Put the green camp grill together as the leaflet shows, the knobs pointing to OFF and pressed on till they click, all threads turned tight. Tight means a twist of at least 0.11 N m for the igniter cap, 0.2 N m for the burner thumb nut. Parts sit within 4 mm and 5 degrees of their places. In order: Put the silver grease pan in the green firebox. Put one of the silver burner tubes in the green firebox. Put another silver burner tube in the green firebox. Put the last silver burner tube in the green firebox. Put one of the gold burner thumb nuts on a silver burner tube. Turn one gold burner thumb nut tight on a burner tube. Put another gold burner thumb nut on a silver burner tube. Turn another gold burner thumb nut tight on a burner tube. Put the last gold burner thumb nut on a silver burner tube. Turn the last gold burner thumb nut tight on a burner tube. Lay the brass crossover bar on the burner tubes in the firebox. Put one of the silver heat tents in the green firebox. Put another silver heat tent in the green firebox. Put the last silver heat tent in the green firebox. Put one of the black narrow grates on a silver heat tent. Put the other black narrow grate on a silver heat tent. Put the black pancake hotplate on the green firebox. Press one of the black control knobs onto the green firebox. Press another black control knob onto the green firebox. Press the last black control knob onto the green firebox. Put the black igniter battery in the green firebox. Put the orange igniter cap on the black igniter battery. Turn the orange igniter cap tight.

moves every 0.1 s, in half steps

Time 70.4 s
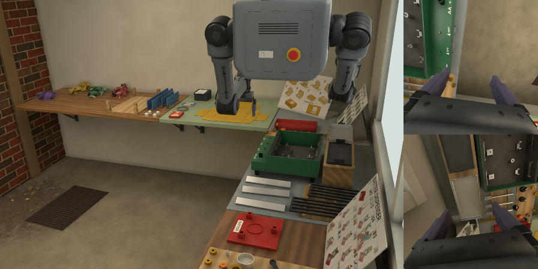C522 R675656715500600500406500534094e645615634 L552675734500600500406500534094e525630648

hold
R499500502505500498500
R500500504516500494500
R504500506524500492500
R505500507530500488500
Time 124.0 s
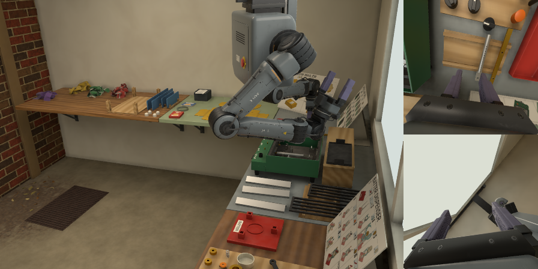C522 R626586582544411509466493594094e516617555 L653700770499600499534501594040e586636711

L524550552
L512554526
L503544508
L498528499
hold
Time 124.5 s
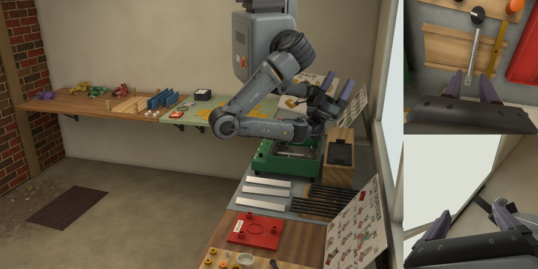C522 R626586582544411509466493594094e516617555 L657712777499600500534501594040e593630720

hold
hold
L501502498
R500510500e500510500 L500510500e502512496
R500526500e500526500 L500526500e502528496
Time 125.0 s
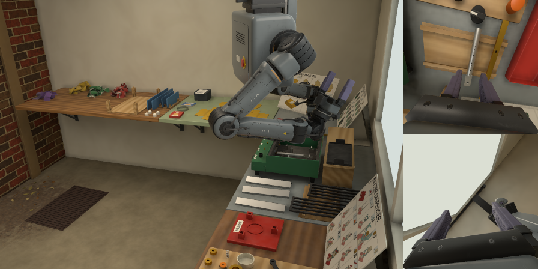C522 R626587582544411509466493594094e516618555 L657713777500600500534500594040e593631719

R500538500e500538500 L501538498e500538500
R500540500e500540500 L500540500e499540502
R500534500e500536500 L501532503e498538499
R500518500e500522500 L500518500e499524497
hold
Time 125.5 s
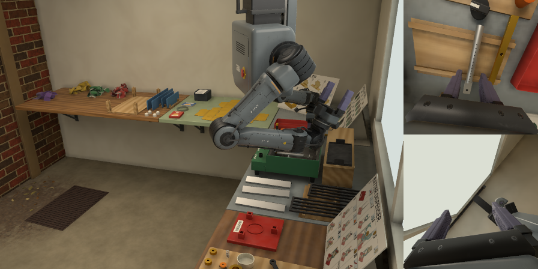C522 R626596582544411509466493594094e516627555 L657722777500600500534500594040e593640719

L500500500
hold
hold
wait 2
L502502501
hold
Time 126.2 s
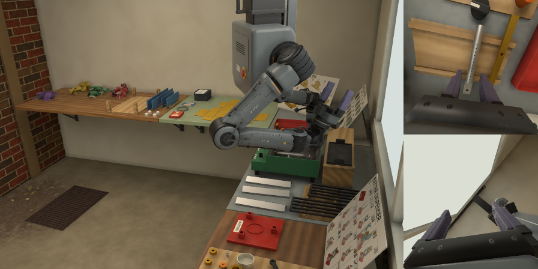C522 R626596582544411509466493594094e516627555 L657722777500600500534500594040e593640719

L500500500
hold
hold
hold
L500518500
L500534500501502498500
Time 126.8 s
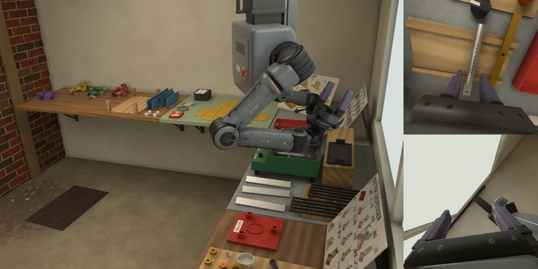C522 R626596582544411509466493594094e516627555 L657725777500600500535500594040e593639720

L500538500
L498534499
L500520500
hold
hold
hold
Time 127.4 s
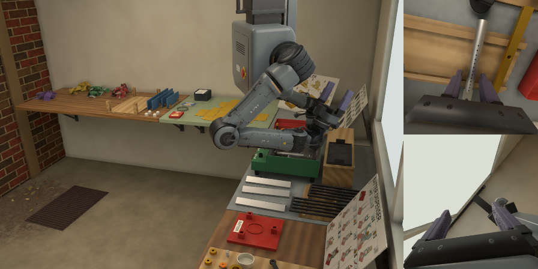C522 R626596582544411509466493594094e516627555 L657731777501600500535499594040e596637722

L498502499500500500460
hold
L500500500
hold
hold
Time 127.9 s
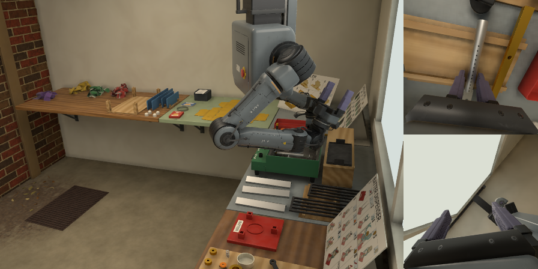C522 R626596582544411509466493594094e516627555 L657731777501600500535499594022e596637722

hold
hold
hold
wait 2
L502476501
L502450501
